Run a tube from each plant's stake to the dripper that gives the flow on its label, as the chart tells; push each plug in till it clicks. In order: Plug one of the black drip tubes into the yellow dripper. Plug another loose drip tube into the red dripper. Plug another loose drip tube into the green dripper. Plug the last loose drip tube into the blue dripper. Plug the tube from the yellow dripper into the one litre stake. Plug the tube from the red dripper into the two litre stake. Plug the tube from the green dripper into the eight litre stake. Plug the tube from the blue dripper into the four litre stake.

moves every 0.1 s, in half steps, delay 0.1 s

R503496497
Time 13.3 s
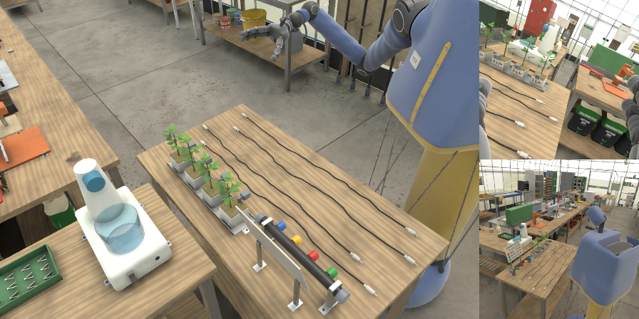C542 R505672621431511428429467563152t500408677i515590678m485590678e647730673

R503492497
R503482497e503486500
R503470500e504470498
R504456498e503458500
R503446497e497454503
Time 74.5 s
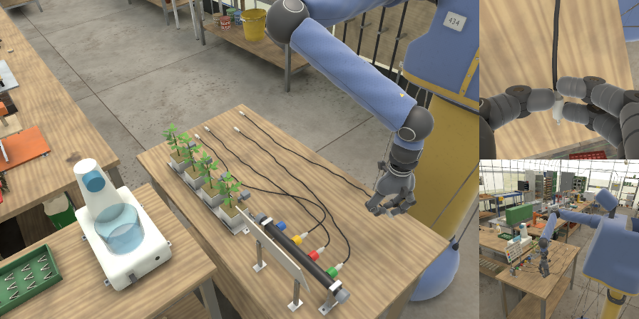C542 R595726427499600500598501518003t500485658i515507660m485514660e521593493

R444494509500538500500t500508496
R444496509500540500500
R447498506499540501500
R447496506499538501500t500509496e478500540
R447496509500538503500t500510495i500491495m500491496e480498538
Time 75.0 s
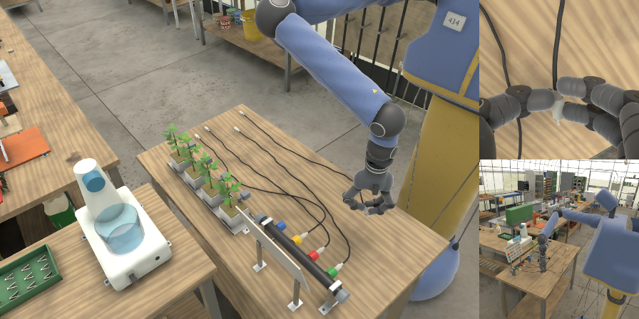C542 R580725429499600499599501486003t500485658i515507661m485514660e516594504

R444496509500540503500t500509495e480502541
R445498507500538500500e481506542
R442496508500538500500t500510495m500490495
R441496506499538501500t500509495m500491495
R440496508499538501500t500508496i500492496m500492496
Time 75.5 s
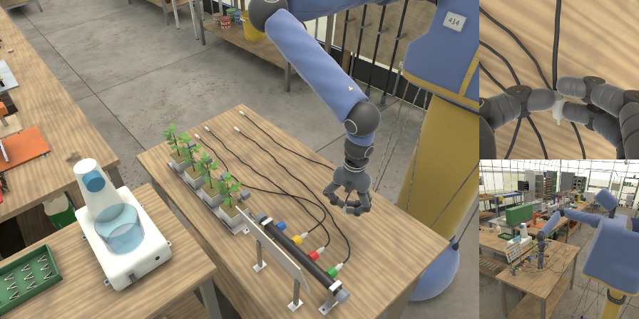C542 R563725431499600500586501449003t500485658i515506661m485514661e510594516

R435496507499538501500
R431498506499540501500
R425500500499540501500i500492495e488506532
R419504492499536501500e492506525
R415508484499526501500e495510517
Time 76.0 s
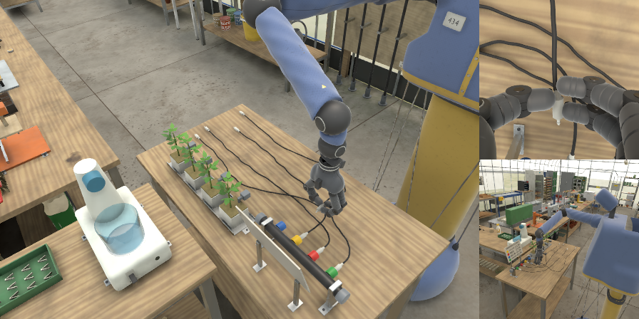C542 R546725432498600499565501424003t500485658i515507661m485514661e508596525

R419510476499516501500e499510501
R438512474t500509495i500491495m500491495
R460512475t500510494i500490494m500490495
R482504484t500512494
Rt500509496i500492495m500492496
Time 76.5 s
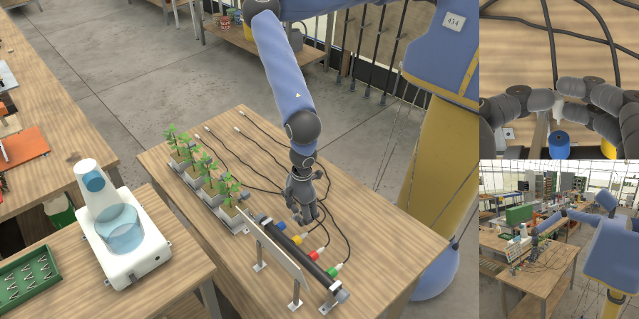C542 R527729426498600499554500416003t500485658i515506661m485514661e508598525

hold
hold
hold
R496498496501500499500
R491498492
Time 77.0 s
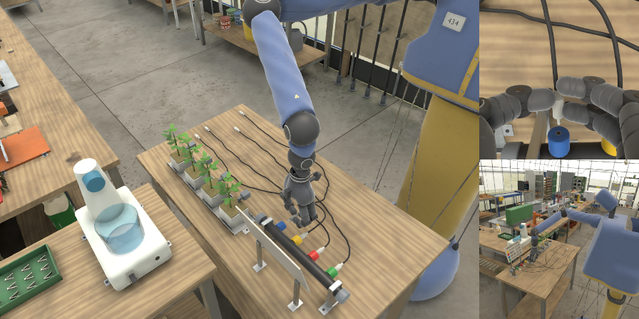C542 R527729426497600499554500416003t500485658i515506661m485514661e508598525

R490498491501500499500
R491498492
R495496493
R497496495
R497496495
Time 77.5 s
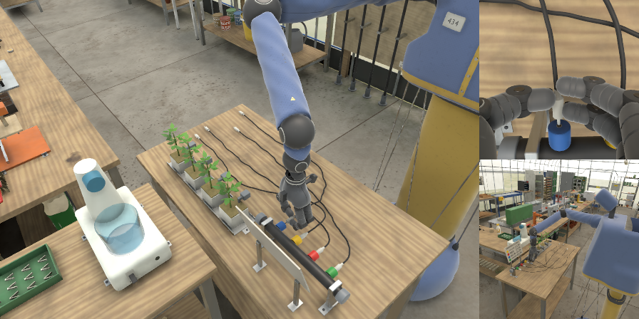C542 R524729424499600500554500416003t500485658i515506661m485514661e508598523

R497498495
hold
hold
R498496496t500509495i500491495m500491495
R497496495
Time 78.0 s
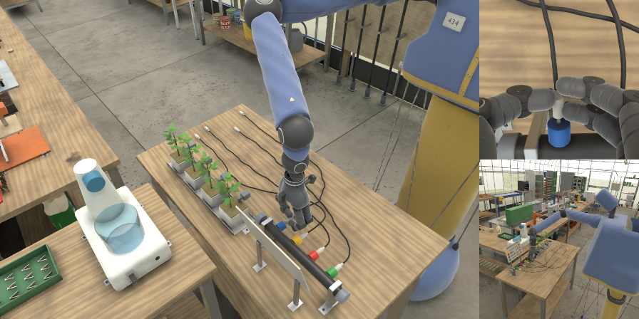C542 R523729424499600500554500416002t500485658i515506661m485514661e508598523

R494498492t500510494m500490495
R491498489i500491494
R487496488t500511494i500490494m500490495
R484494485
R482496484t500512493i500489493m500489494
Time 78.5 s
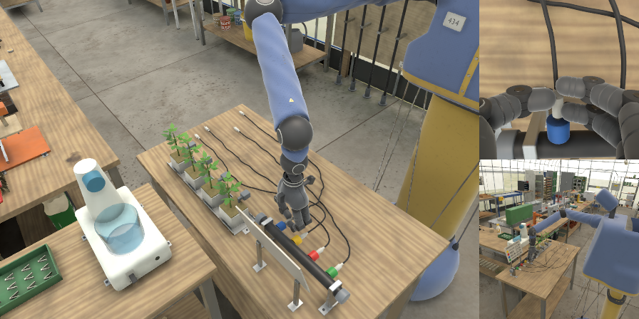C542 R522729422499600500554500416002t500485659i515506661m485513660e509598522

R484496485
Rt500514492i500488493
hold
R491496492m500488494
R497498497t500515491i500488492
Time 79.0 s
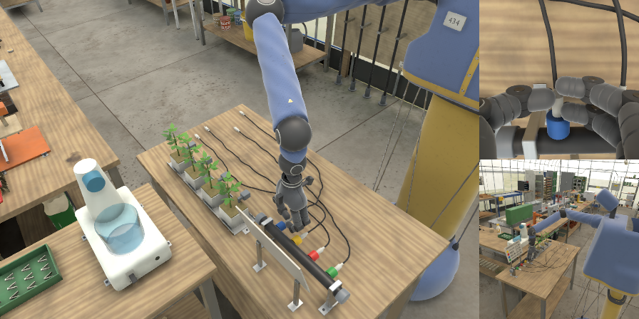C542 R521729422499600500554500416002t500485659i515505661m485513660e509599521

R501498501
R506498502t500516491i500487492m500487493e500494500
R506498502e500500500
Rt500517489i500486491m500486492e501504499
hold
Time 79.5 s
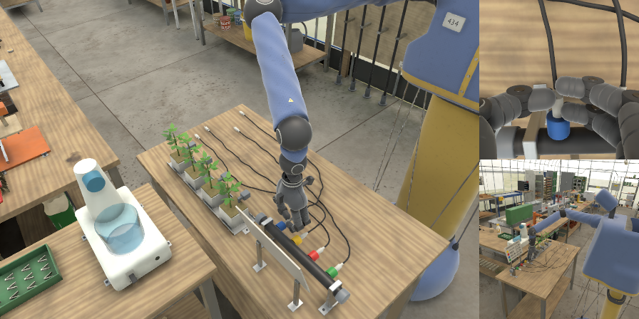C542 R521729422498600499554500416001t500485659i515505661m485513660e508598522

hold
Rt500518488i500485490m500484491
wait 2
Rt500519488i500484490
Rt500513491i500490493m500489493
Rt500502497i500504497m500499497
Rt500492500i500515499m500508499
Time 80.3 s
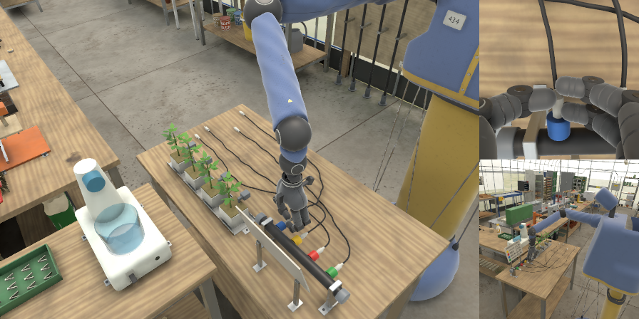C542 R521729422499600499554500416001t500485659i515505661m485513660e509598522

Rt500490501i500516499m500509500
Rt500490502i500513501m500509501
Rt500496500i500505501m500504501
Rt500500499
R504494501t500499499i500502500m500501500
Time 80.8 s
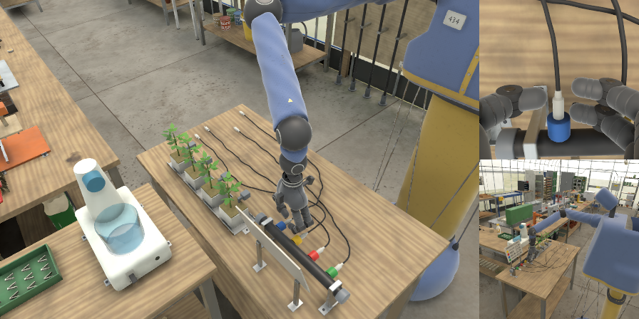C542 R522729422499600500554500416025t500475659i515522660m485523660e509598522

R509476505t500492500i500508500m500508500
R518450510i500508500
R531428519500502500500
R543418533500504500500e489454533
R534420552495508503500
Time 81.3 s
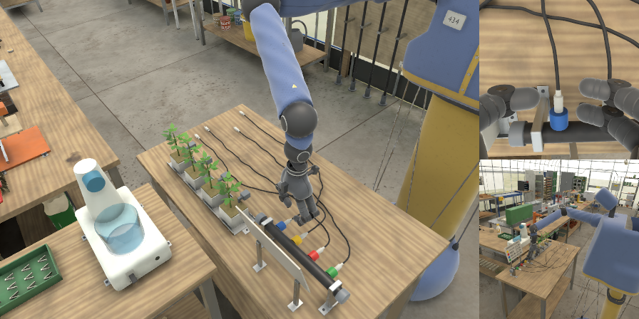C542 R527716427498600499553500415040t500468658i515530660m485530660e507590528

R518432567488514508500
R491456580482520514500
R466472577478520518500
R457486569476518521500e487502620
R457492561477518523500e494506607
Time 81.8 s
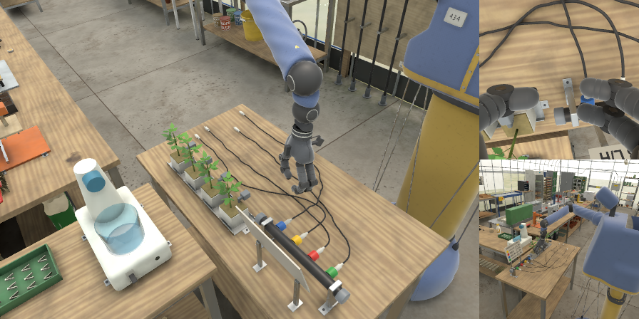C542 R523705444485598485541492409041t500467658i515530660m485531660e503585550

R461494556476518524500e496516601
R461494553476516524500e497522599
R459496552476516524500e500524596
R459504552476518524500e506538596
R456500549475518526500e509536596
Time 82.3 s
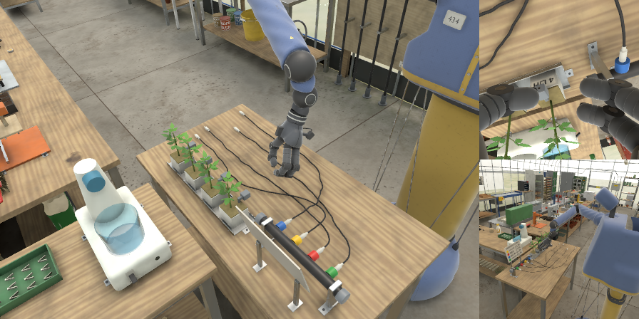C542 R511704458462587469530479407041t500467658i515530660m485531660e502588576

R456500552476518527500
R454500555477518525500
R451500558476520524500
R444500566476522521500e532536617
R439500574478524518500e538526614
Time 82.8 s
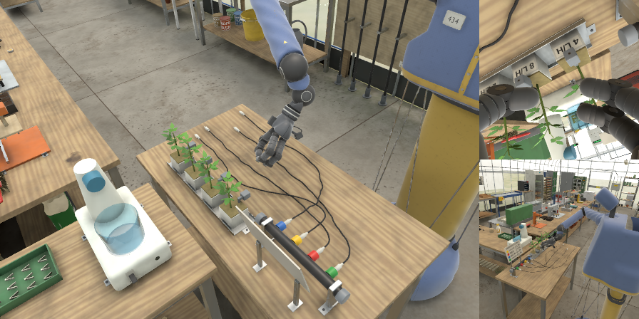C542 R495704474437567461518463409041t500467658i515530660m485531660e508600606

R434496578482526511500e537516603
R431496581485528502500e535508590
R433498582487528497500e530500578
R435498582490526494500e531496568
R437494580494526486500e525492557
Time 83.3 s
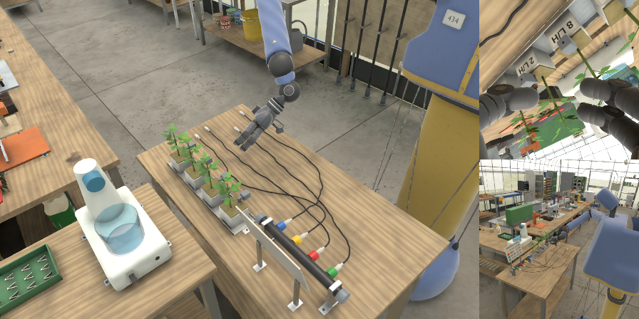C542 R477704496427561470496452413041t500467658i515530660m485531660e516601628

R439494577496524478500e521482543
R446494573500524470500
R452492567502522467500
R457494561505520467500
R461494556506520466500
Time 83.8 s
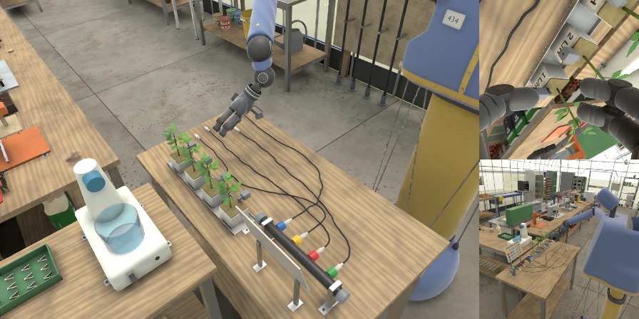C542 R463704514438576481470454416041t500467658i515530660m485531660e520597635

R462494555505518464500e497478497
R462496555505518464500
R464498556505518464500
R463502553505516464500
R462508555505516464500
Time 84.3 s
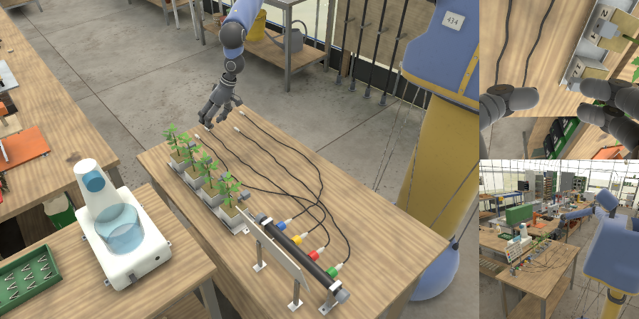C542 R452705531465594493443473423041t500467658i515530660m485531660e520593635

R459514558506518466500
R457522561505518467500e479500463
R456532565504518469500e478504459
R453548568503518473500
R453562568503518479500
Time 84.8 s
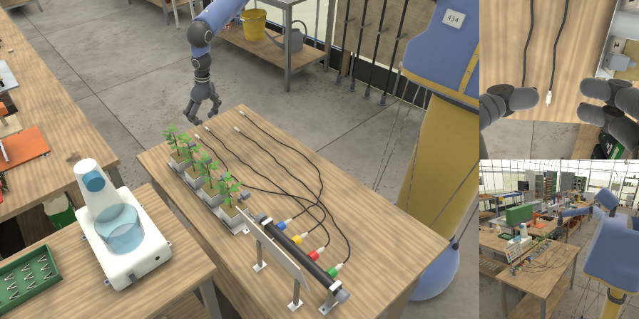C542 R442712545492600499427494432041t500467658i515530660m485531660e516592628

R458566559502514489500
R467568549
R478560537501502501500
R486544525
R494522510
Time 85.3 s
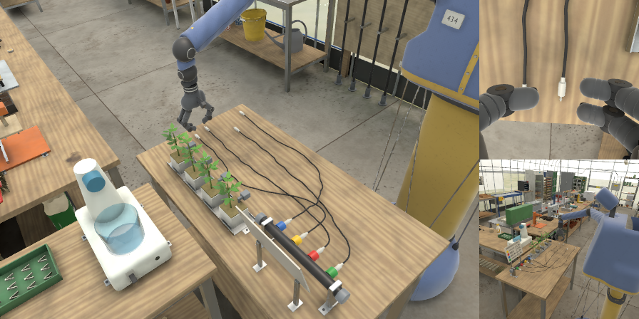C542 R432731559501600500421501438041t500467658i515530660m485531660e513601620

hold
hold
hold
R503496500
hold
Re495500488
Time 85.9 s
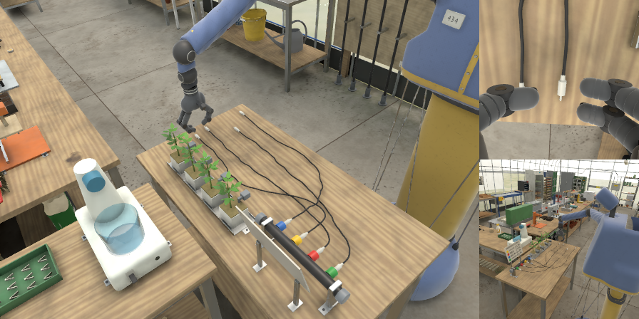C542 R432733559500600500421500438041t500467658i515530660m485531660e513602620

R503496497
hold
hold
hold
R499514501t500507500i500495500m500495500
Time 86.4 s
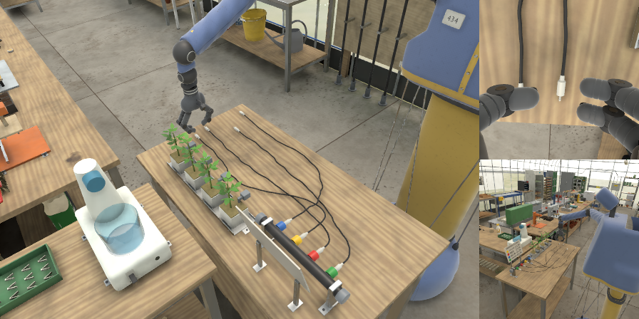C542 R432733559500600500421500438041t500467658i515530660m485531660e513601620

R496534502500502500500
R494548500500504503500i500495500m500495500
R494548500500504503500i500495500m500495500
R496544502t500501500i500495500m500495500
R500536503t500502500
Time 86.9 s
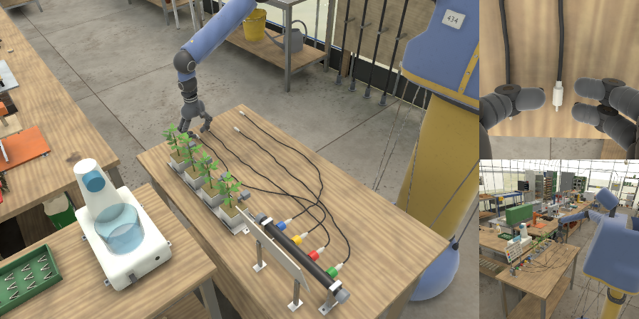C542 R430743559500600500420500440027t500474659i515524660m485524660e512606616

R501526501t500503500
R503518500t500502499i500498499m500498499
Rt500502500i500499500m500499500
R503498500t500502499i500497499m500497499
Rt500506497i500495498m500494498
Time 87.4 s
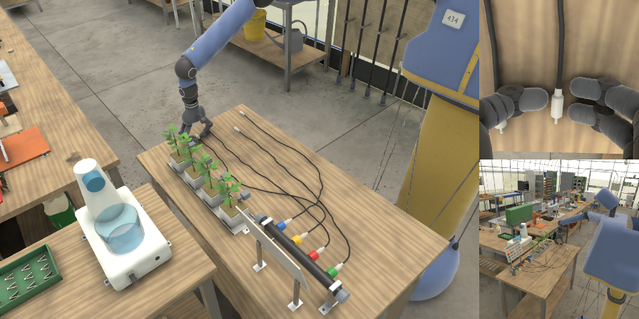C542 R429749559500600500420500440020t500478658i515520659m485520660e511610614

R503498500t500510495i500491496m500491496
R503496500t500510496i500491497m500491497
R503488500i500493498m500493498e494494486
R503480500t500506498i500494499m500494499e495492490
R503472497t500507497i500494498m500493498
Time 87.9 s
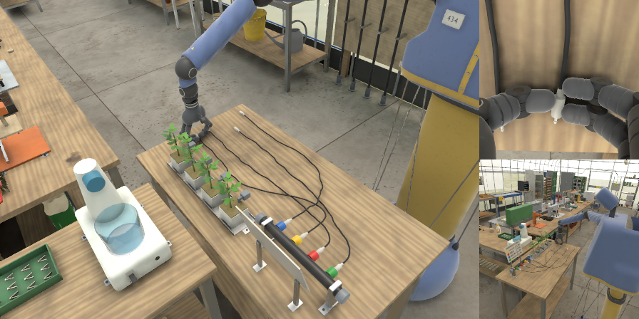C542 R429748559499600500420500440005t500485656i515512658m485513658e511608614

R506468500t500508497i500493498m500492498
R504462498t500509496i500493497m500492497
R503464500t500510496i500492497m500491497
R503476500t500510495m500491496
Ri500492497
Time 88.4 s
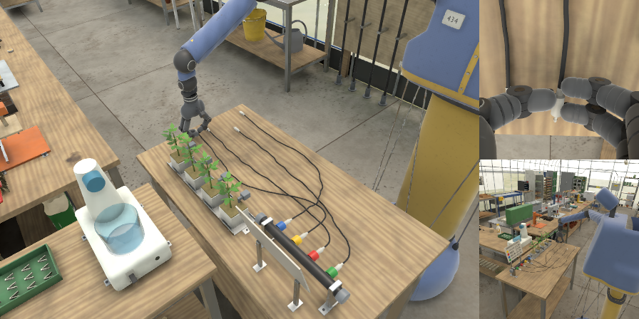C542 R429741559499600500420499440004t500486657i515511659m485512659e512606617

Rt500511494i500491496m500490495
R503496500
R503492500
R505482497500494500500
R510472495500484500500
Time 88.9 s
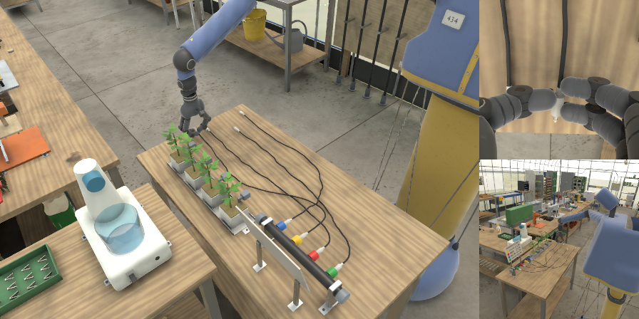C542 R430740559500600500421500439003t500486658i515510659m485512659e512605617

R512466492500476500500
R514464491500468500500
R515466489500464500500
R516470488500464500500
R519474488500464500500e500482497
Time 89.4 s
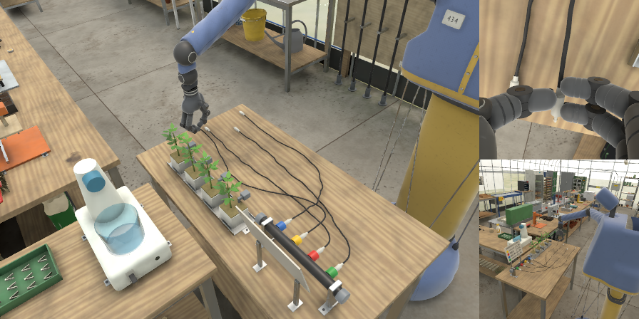C542 R432732557499600500441499419003t500486658i515510659m485512659e513600620

R518476486500462500500
R519478485500464500500
R522482485500464500500
R522482485500462500500
R522484485500462500500
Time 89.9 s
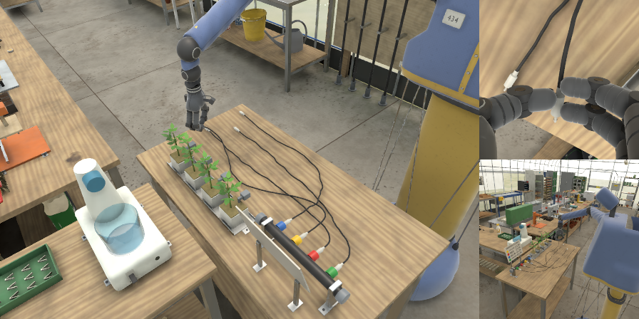C542 R437727553499600499473499404003t500486658i515510659m485512659e513596622

R522486482500464500500
R522490482500464500500
R523492483499464501500
R523494483499462501500e498490496
R523494483500462500500
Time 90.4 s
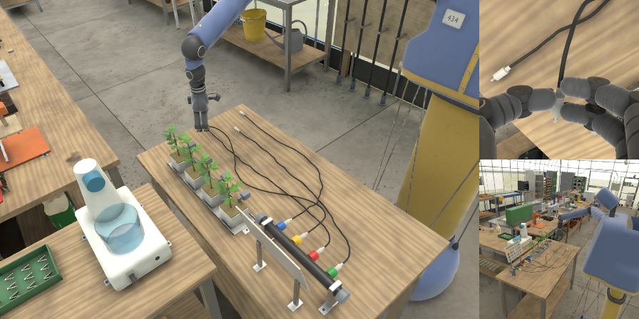C542 R441725549498600499503499400003t500486658i515510659m485512659e514594623

R521492479500462500500
R521494479501464501500
R523498477501464501500
R520498475499462501500
R515498474499462501500
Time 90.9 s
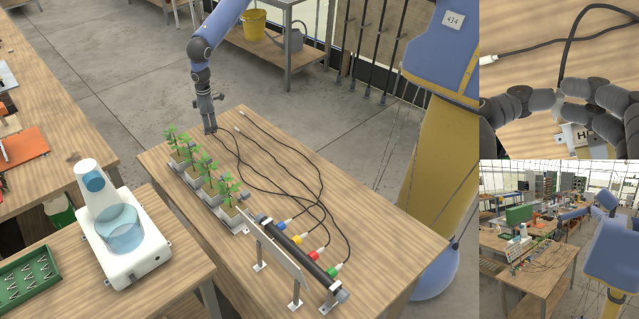C542 R446725544498600499537500407003t500486658i515510659m485512659e513592622

R511502470501464501500
R502504464501464501500e484498461
R492506464499468501500e485498460
R485506465499474501500
R480508471501484501500
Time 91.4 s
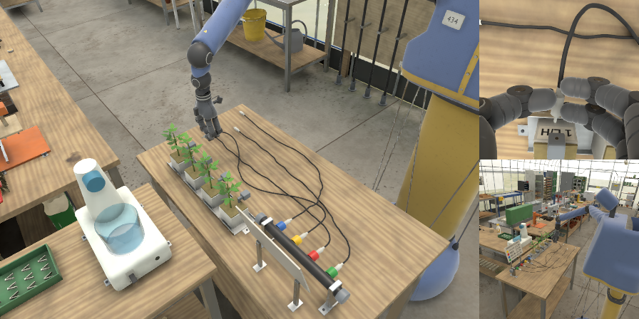C542 R446727535498600498566500425003t500486658i515510659m485512659e510591614

R476506473
R485504484
hold
hold
hold
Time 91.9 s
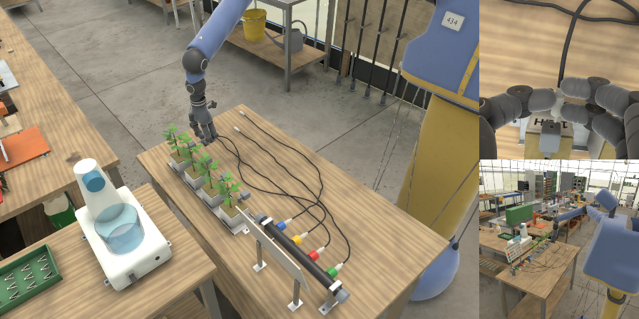C542 R442729531497600498568500426003t500486658i515510659m485512659e508591608

hold
hold
R497498500501500499500
R493498499503500497500
R493498496503500497500
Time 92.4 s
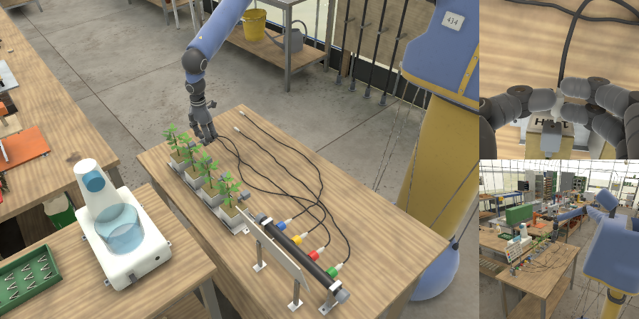C542 R441729531498600499568500426003t500486658i515510659m485512659e508592606

R497498495
R496496496
R496494496
R497494495
R498496496
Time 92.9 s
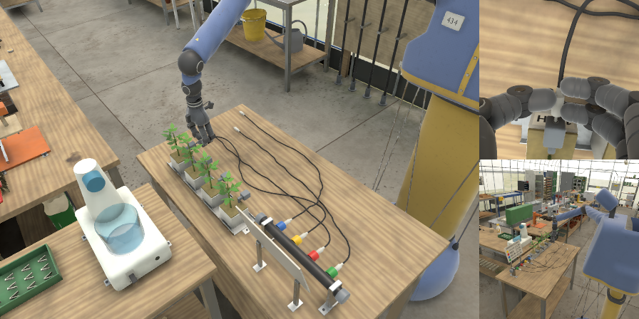C542 R439729530499600499568500426003t500486658i515510659m485512660e507592604

R498496496
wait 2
Rt500514492i500489494m500487494
R498494493t500520487i500484491m500482491
R494492492t500521486i500483490m500481490
R491494489m500481489
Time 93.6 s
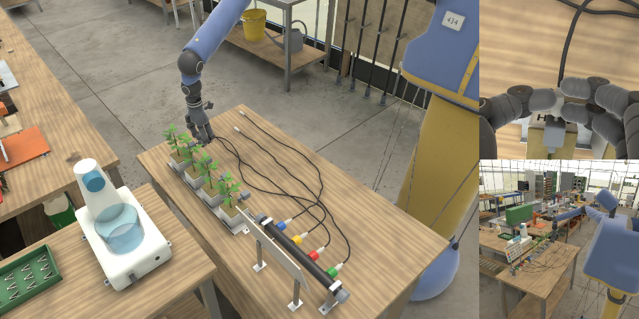C542 R439729530499600500568500426003t500486658i515510660m485512660e507592603

R488494484t500521485i500483489m500480489
R486492482t500521485i500482489
R483492483
R482492481
hold
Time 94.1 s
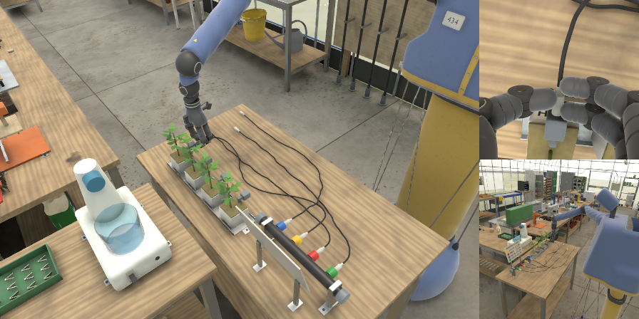C542 R437729528500600500568500426002t500486659i515510660m485512661e506593600

hold
R492494491
R500494494
R504496498
R506496500
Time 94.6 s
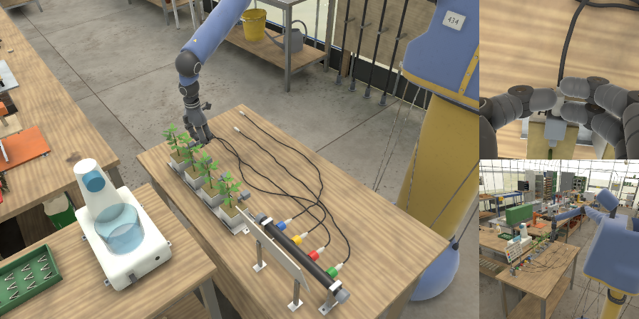C542 R437729528499600500568500426002t500486659i515510660m485512661e506593600

R506496500
hold
hold
Rt500520486i500484490m500482489
Rt500509493i500495495m500493494
R506496500t500497498i500506499m500504498
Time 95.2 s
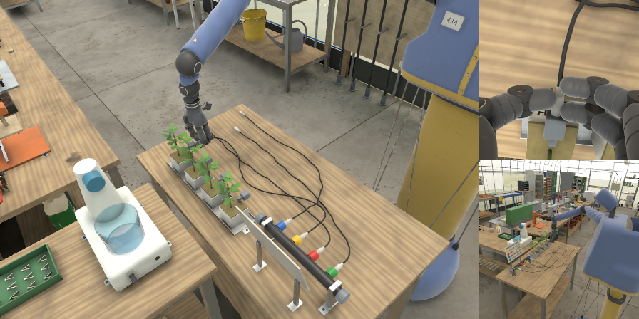C542 R437729528499600499568500426002t500486659i515510660m485512660e506592602

Rt500492500i500511500m500509500
Rt500491501i500511500m500509500
Ri500506501m500506501
Rt500498500m500502500
hold
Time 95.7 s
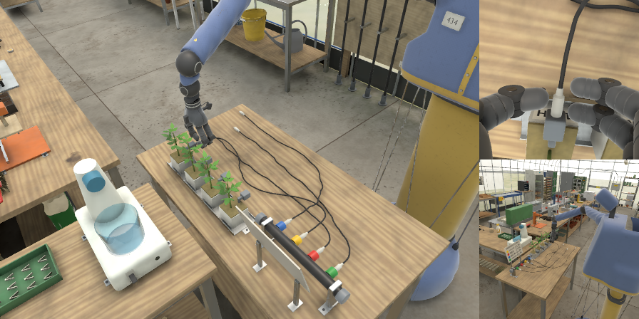C542 R438729529499600499568500426021t500477659i515521660m485521660e506592602

R507484501t500494500i500507500m500507500
R515462508500502500500t500491501i500510500m500510500
R522448514500512500500t500492500e507478525
R528450520500524500500
R532460521500532500500
R535470523499536499500
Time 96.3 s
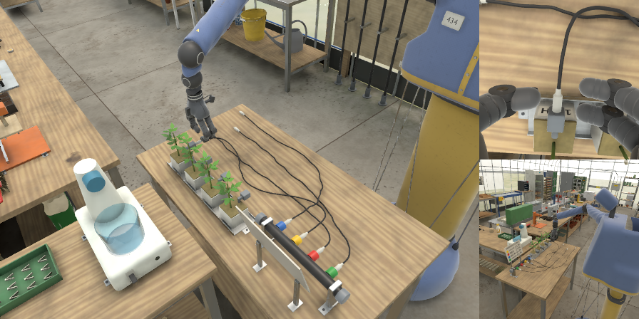C542 R442719532499600500559500419039t500468658i515530660m485530660e509588611

R533478526500536497500
R529484531500536497500
R523488534501538499500
R516490539500538500500
R509490538500538500500
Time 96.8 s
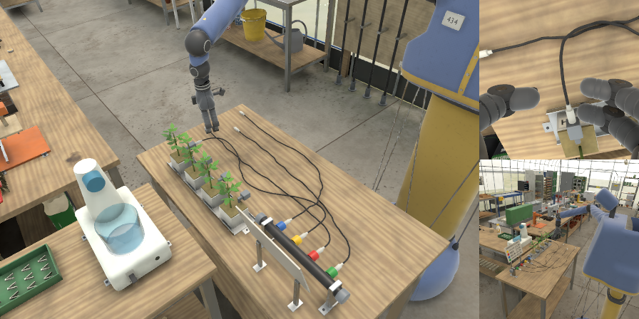C542 R448715539499600500531500405040t500468658i515531660m485531660e513588620

R504494538499536499500e510506519
R499496537500536497500e506502514
R497496537501538499500
R496494534500538500500
R495496536500536500500
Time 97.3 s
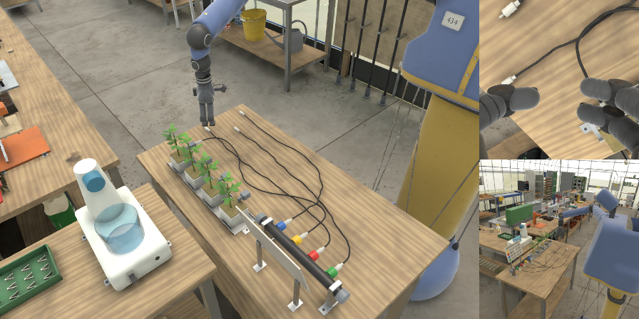C542 R448715550500600500493500400040t500468658i515531660m485531660e517590629

R494498537500536500500
R494500534500538500500
R494506534500538500500
R492510536501536501500
R492514536501536501500
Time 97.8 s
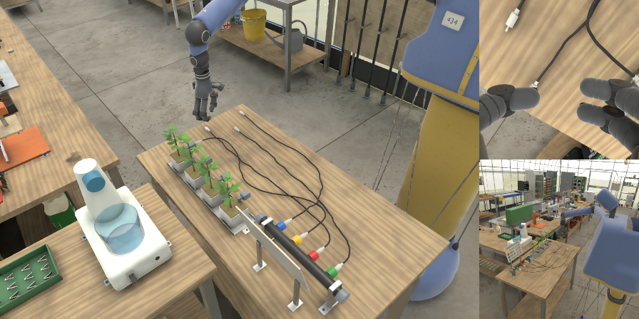C542 R446716560500600499460499408040t500468658i515531660m485531660e520592634

R495518533500538500500e502508504
R495524533500538500500
R493528532500536500500
R495534530500534500500
R495538527500534500500
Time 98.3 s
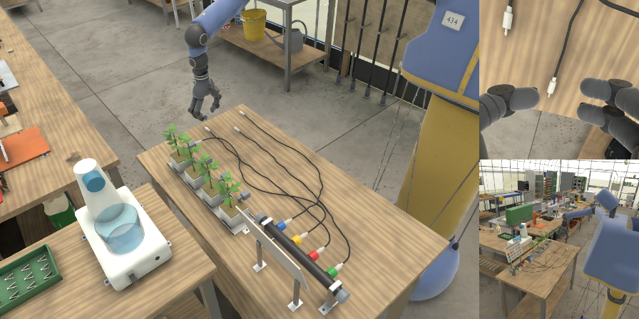C542 R443722568500600500434500425040t500468658i515531660m485531660e520594636

R497538524501526501500
R498540520
R498528514499504501500
R502512507
hold
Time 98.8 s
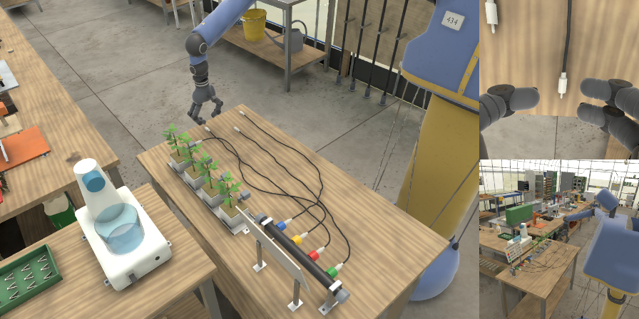C542 R442733574500600500421500438040t500468658i515531660m485531660e521599636

hold
hold
R500514497t500508500i500495500m500495500
R497534495501500501500
R497546495t500506500i500495500m500495500
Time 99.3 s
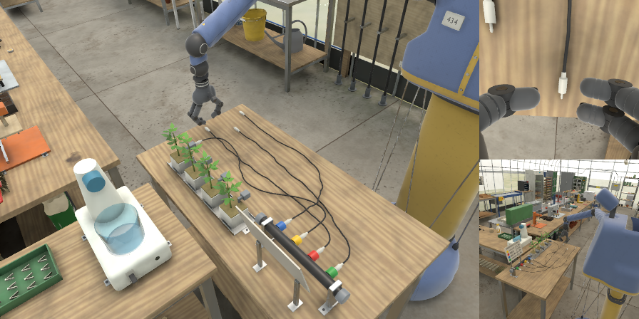C542 R441734573500600499421499438037t500470658i515530660m485530660e520600636

R497546495i500495500m500495500e485518468
R497540497i500495500m500495500
R499532499t500501500
R504526498t500499500i500499500m500499500
R503518500t500503498i500496498m500496498
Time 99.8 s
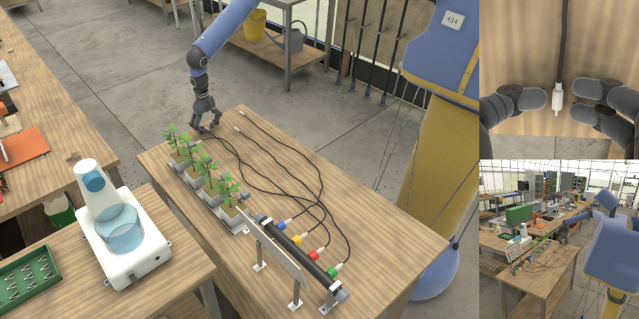C542 R440747572500600500421500438023t500476659i515522660m485522660e517604630

Rt500501499i500498499m500499499
R503498500t500505498i500495499m500495499
Rt500508497i500493498m500493498
Rt500510496i500492497m500492497
Rt500508497i500492497m500493497
